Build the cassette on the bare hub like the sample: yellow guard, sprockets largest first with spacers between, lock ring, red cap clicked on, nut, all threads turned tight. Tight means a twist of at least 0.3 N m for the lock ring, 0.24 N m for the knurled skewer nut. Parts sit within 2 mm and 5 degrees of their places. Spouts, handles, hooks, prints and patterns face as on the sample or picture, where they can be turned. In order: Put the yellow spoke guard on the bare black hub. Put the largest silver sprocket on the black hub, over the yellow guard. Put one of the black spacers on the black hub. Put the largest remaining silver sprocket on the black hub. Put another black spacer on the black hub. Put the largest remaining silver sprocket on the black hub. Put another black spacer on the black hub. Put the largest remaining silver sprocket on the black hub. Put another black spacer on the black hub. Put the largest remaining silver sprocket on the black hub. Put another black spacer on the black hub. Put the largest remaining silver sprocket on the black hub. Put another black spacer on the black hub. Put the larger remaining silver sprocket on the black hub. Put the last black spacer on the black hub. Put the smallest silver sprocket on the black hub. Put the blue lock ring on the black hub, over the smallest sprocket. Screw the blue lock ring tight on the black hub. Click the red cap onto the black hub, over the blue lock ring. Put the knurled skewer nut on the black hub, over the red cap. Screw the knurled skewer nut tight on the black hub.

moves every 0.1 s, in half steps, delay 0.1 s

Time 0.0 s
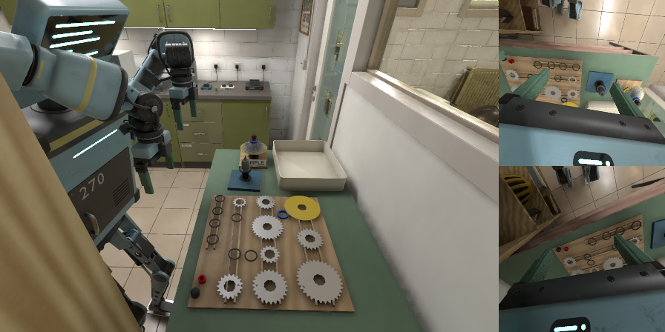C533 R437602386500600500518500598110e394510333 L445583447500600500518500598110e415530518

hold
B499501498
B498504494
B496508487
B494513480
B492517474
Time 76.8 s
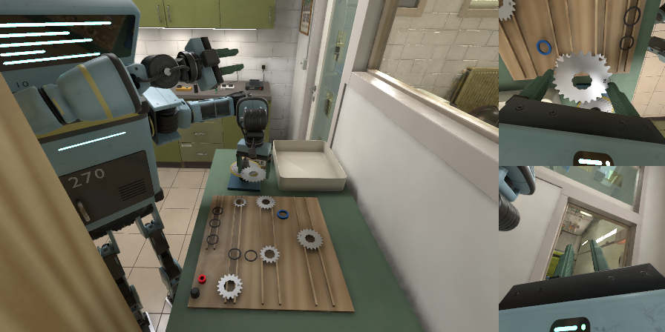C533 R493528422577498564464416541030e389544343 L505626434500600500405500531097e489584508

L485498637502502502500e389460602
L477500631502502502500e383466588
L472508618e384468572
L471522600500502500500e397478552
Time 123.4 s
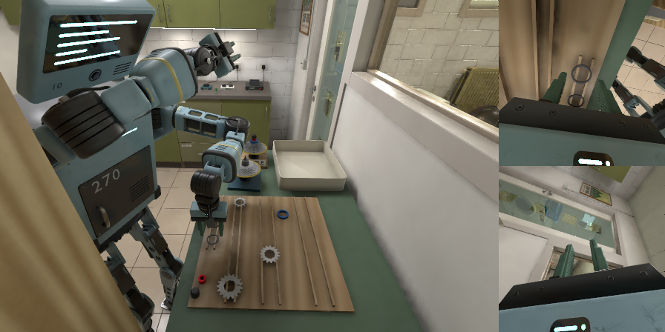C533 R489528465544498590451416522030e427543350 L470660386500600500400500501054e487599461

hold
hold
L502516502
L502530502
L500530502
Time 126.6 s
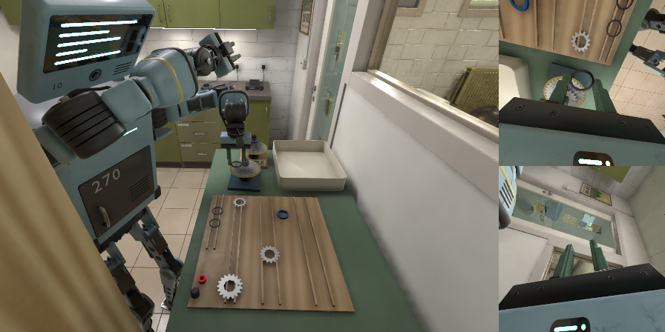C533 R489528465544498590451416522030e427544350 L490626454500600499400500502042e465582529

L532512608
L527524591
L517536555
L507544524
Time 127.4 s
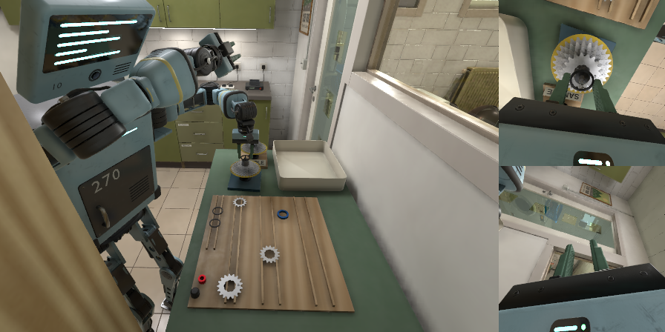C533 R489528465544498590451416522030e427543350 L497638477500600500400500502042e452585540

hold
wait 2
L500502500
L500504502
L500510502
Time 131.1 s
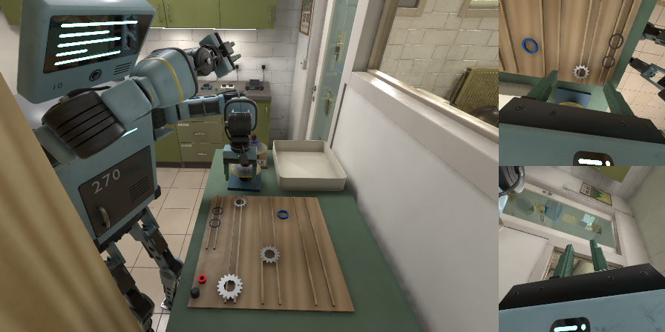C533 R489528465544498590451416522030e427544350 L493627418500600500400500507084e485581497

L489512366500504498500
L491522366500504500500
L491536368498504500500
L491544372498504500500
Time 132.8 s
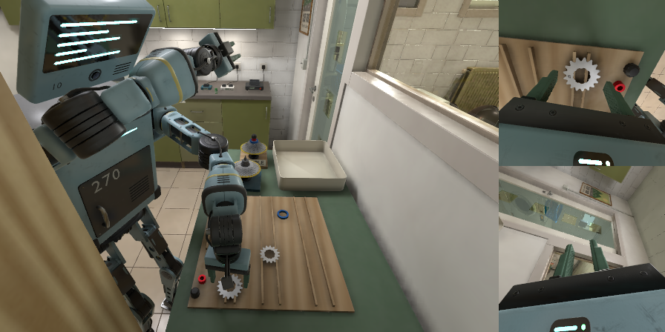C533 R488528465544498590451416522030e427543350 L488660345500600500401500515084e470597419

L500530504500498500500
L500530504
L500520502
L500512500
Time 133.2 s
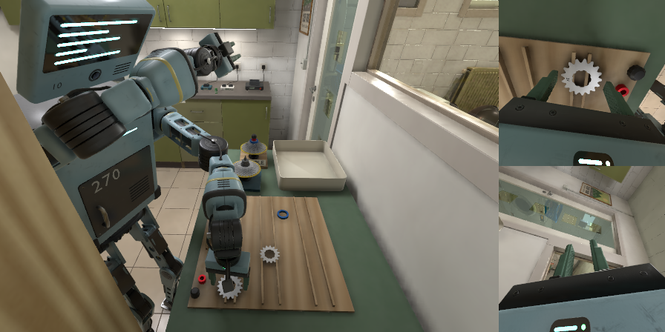C533 R489528465544498590451416522030e427544350 L488665345500600500401500514084e470599420

L498508500500500498478
L500504500
L502500500500500500500
hold
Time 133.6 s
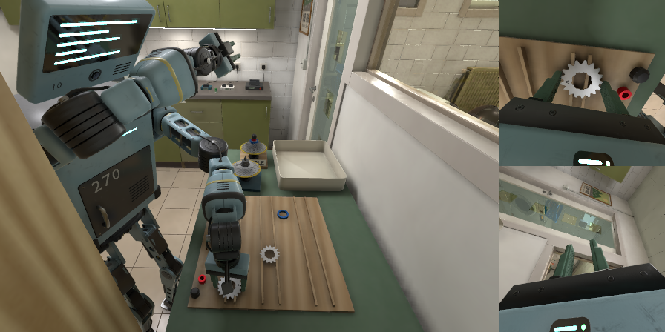C533 R488528465544498590451416522030e427543350 L488666346501600500401501514070e470600420

hold
hold
hold
L500474502
L500446506500498500500
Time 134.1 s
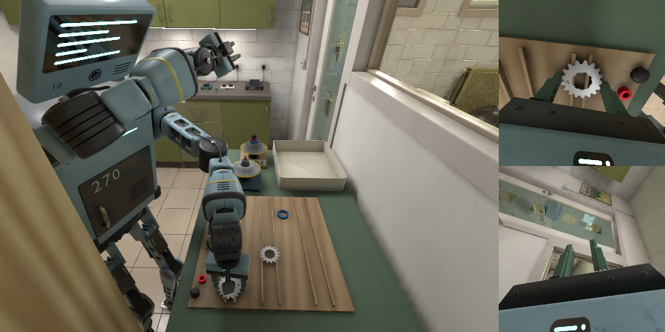C533 R489528465544498590451416522030e427544350 L488665346500600500401500514070e470599420

L503428522500488500500
L504428542500474500500
L506434566500454502500
L506442584500438502500
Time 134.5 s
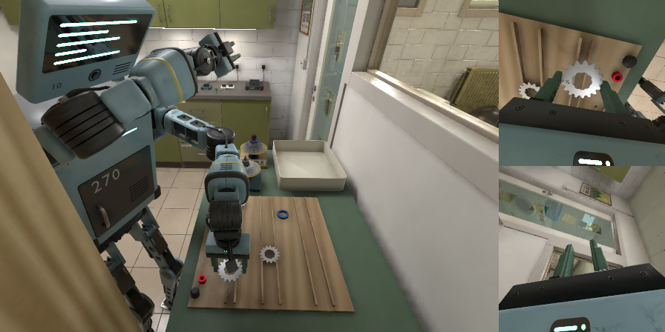C533 R488528465544498590451416522030e427543350 L489649354501600500400501495070e478592430

L507446598500430502500
L507444602500428500500
L507446602502430502500
L507446602502428502500e523468597
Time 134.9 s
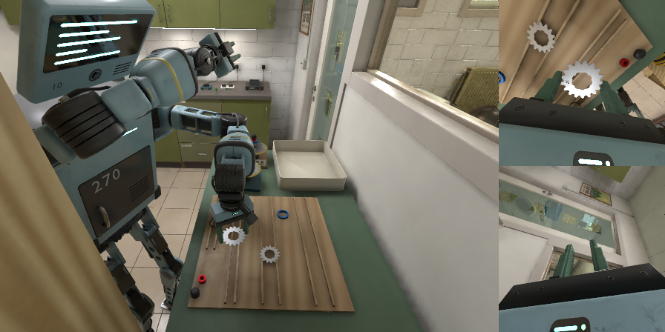C533 R488528465544498590451416522030e427544350 L490638375501600499416500446070e487587452

L507452600502428502500
L507460596502428500500
L508466604500428500500
L508474616500430502500
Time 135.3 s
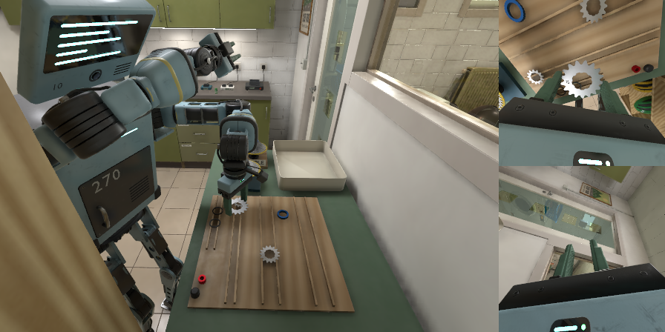C533 R489528465544498590451416522030e427543350 L491629393501600500449500414070e489583467

L508486622500430502500
L508494620502430502500
L508498618502428502500
L508500616502430500500
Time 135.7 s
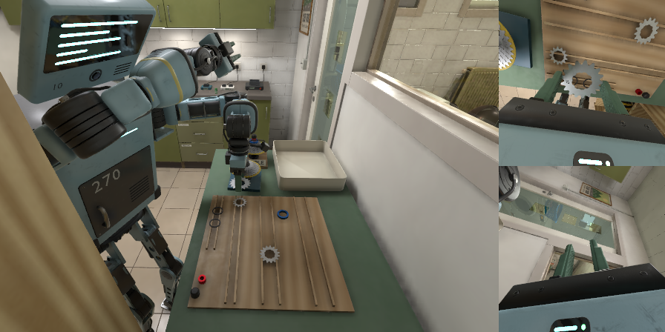C533 R489528465544498590451416522030e427543350 L493626419500600500499500400070e486582492

L508502618502430500500
L508500616500430500500e443496603
L508500614500428500500e437496597
L508500612500428500500e434500586
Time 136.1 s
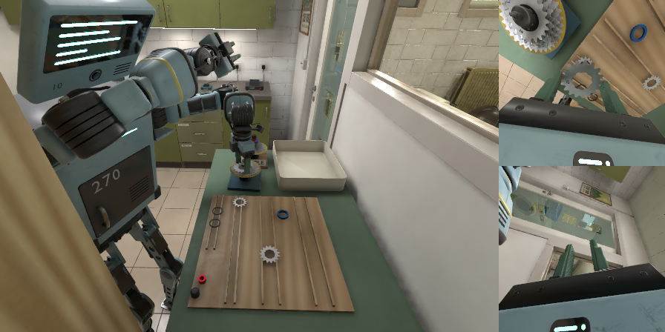C533 R488528465544498590451416522030e427544350 L495626444500600500550499413070e476582515

L508500614502430502500e430502582
L508500614502432500500
L507512602500440500500
L504526582500450500500
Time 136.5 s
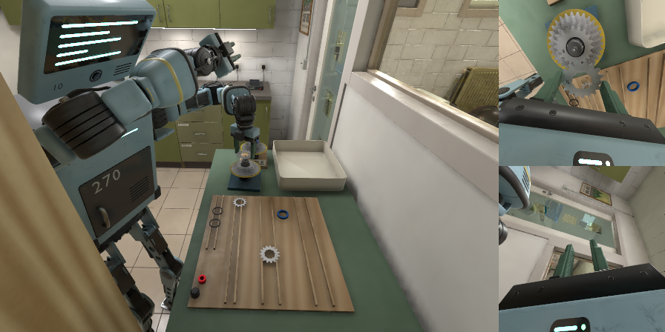C533 R489528465544498590451416522030e427544350 L496627468500600500586500450070e461582533

L503538548502470500500
L501544518
L502544504
L500536500
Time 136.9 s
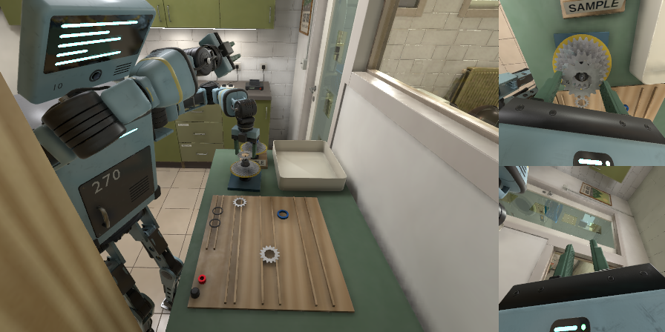C533 R489528465544498590451416522030e427543350 L497635477500600500594500466070e452584540

L500520500
hold
L500500500
hold
hold
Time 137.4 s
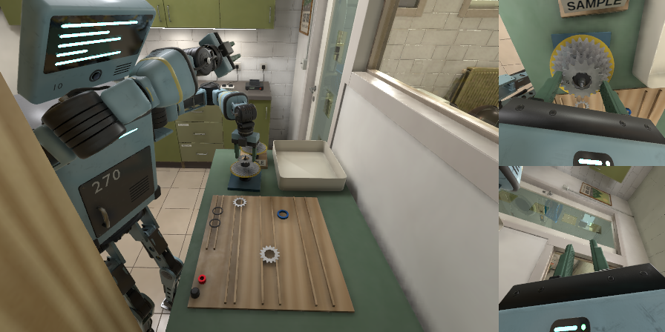C533 R488528465544498590451416522030e427543350 L497639477500600500594500466070e452585540

L500502498
L500504498
L500506498
L500510500
L500512500
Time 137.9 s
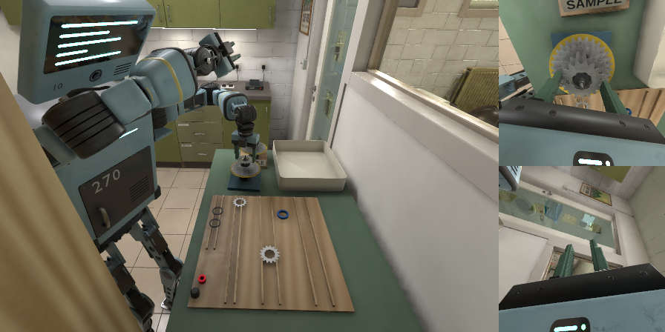C533 R488528465544498590451416522030e427543350 L497641477500600500594500466070e452585540

L500512500
L500510500
L498512500
L498512500
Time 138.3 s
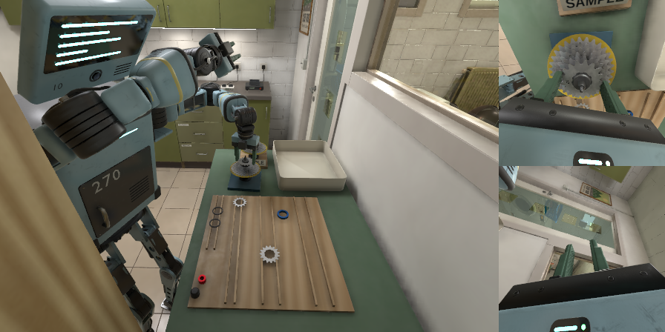C533 R488528465544498590451416522030e427543350 L497643477500600500594500466070e452585540

L500512500
L500510500
L500510500500500500511
hold
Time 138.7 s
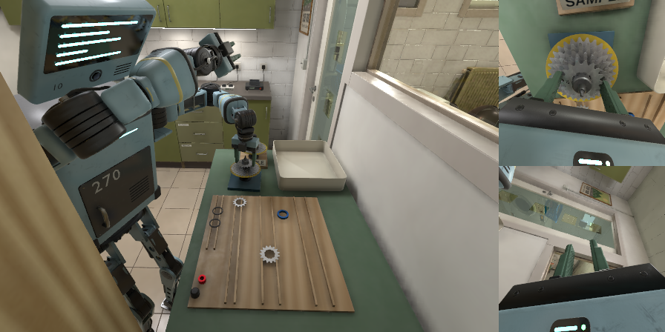C533 R489528465544498590451416522030e427543350 L497646477500600500594500466071e453586540

hold
hold
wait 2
L500472500
L500442498500500500497
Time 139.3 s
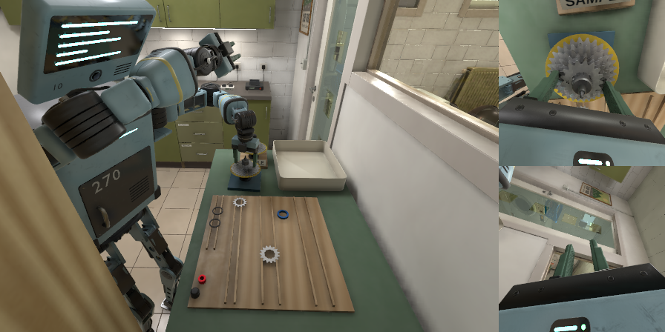C533 R489528465544498590451416522030e427543350 L496645477500600501594500466081e453586540

L500420494
L495418484500506500492
L488438467500530500500
L481468451500558502490
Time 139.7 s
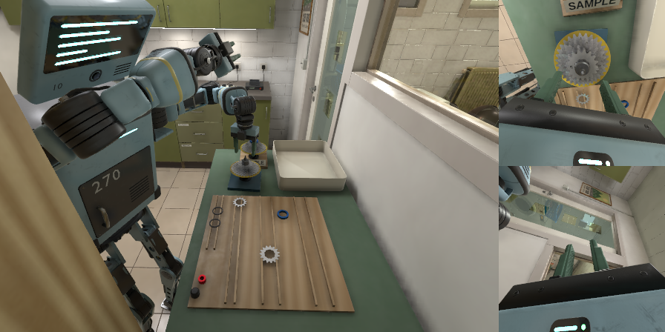C533 R488528465544498590451416522030e427543350 L496629475500600500593500462069e453584539

L477490441500570502500e536492470
L476498433500574500494e540492466
L474500429500574500500e544494460
L472502429500574502500e546498456
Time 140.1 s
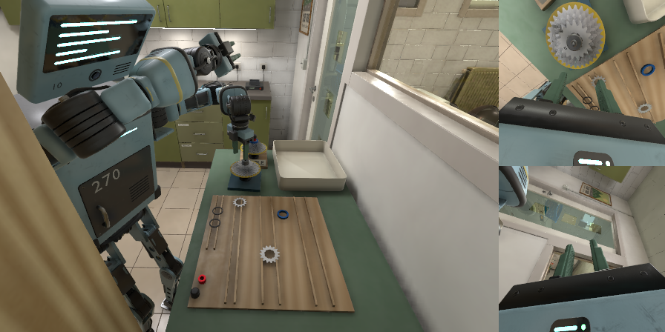C533 R488528465544498590451416522030e427544350 L490627460500600501556500417054e464582531

L474500427498574500500
L474500427498574500500
L472500429500572500500
L472502429500574500500
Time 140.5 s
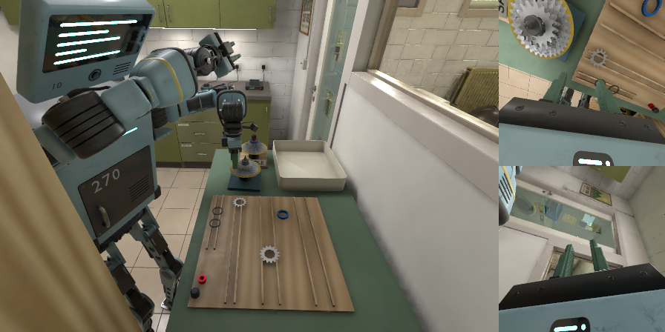C533 R489528465544498590451416522030e427544350 L485627446500600500511500401054e471582523

L472508429500574502500
L472516431500574502500e537502438
L475526437498574500500e531504442
L479534443498574500500
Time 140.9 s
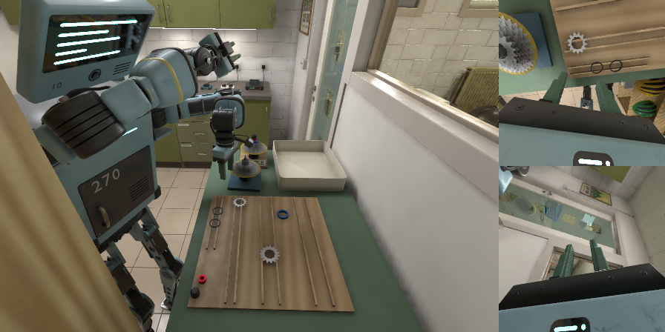C533 R489528465544498590451416522030e427543350 L479629431500600501457501410054e480583509

L479540445500572500500
L479540443498572500500
L477542441498574500500
L477542443500574500500
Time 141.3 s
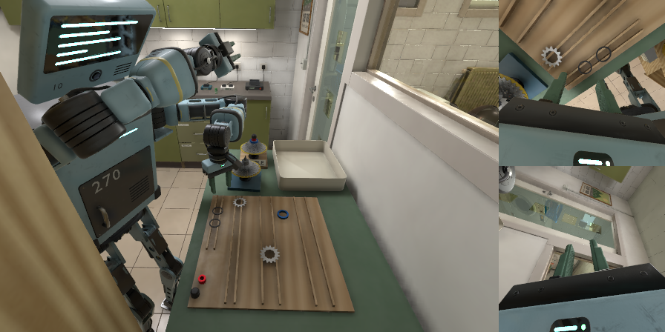C533 R488528465544498590451416522030e427543350 L475638419500600500416500446054e485587496

L479538451500574500500
L484540459500570500500e506514458
L486554467498548500500e502520464
L489568473498524500500
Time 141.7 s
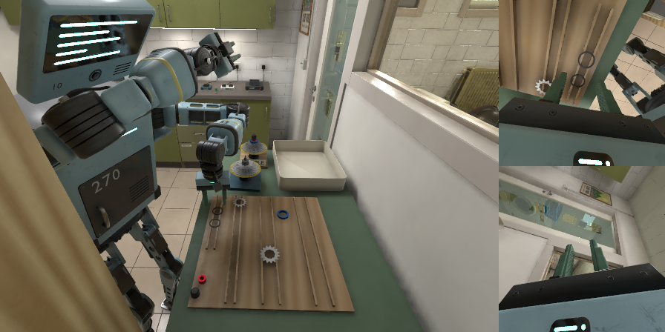C533 R488527465544498590450416522030e427543350 L471648408501600500400501497054e488592483

L491568484
L498550492500502500500
L500528498
hold
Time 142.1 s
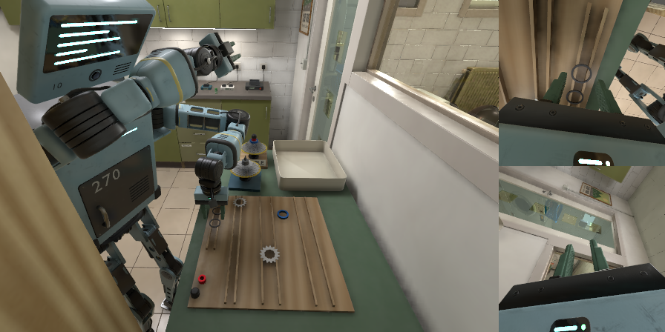C533 R489528465544498590451416522030e427543350 L470660405500600500400500502054e488598480

hold
hold
L500516502
L500530502
L500530502
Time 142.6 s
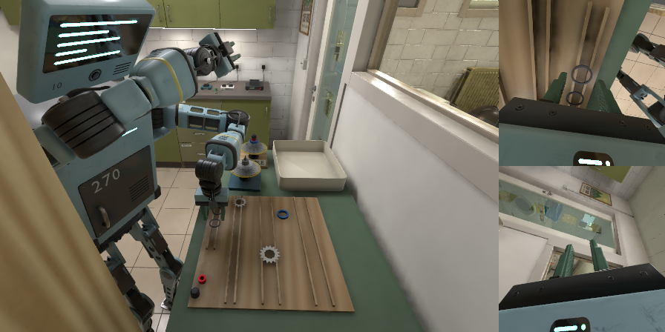C533 R488528465544498590451416522030e427543350 L470661406500600500400500501054e487599480

L500518500
L500512500
L498508500500500500480
L500504500
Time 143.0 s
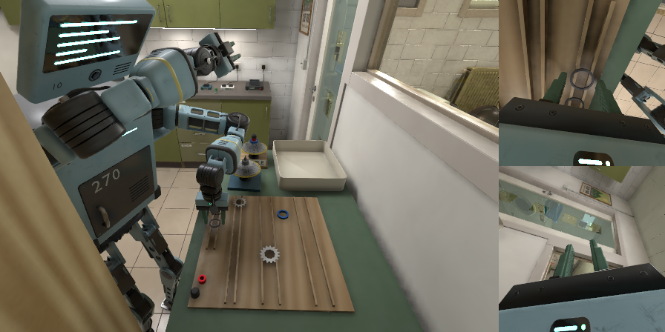C533 R488528465544498590451416522030e427543350 L470666406500600500400500501054e487602480

hold
L502500500
hold
hold
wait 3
